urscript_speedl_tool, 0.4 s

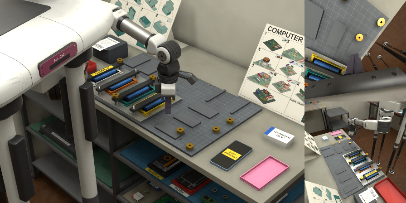R 41 981 1470, 0 100 0, -4 0 -100, 0. Base. Camera 1929, -1 54 84, 100 2 0

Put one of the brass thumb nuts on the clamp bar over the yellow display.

speedl(in_tool([0.072, 0.047, 0.066, 0.01, -0.01, -0.52]), a=5)
rq_move(177)
set_base([0.000, 0.000, 0.000])
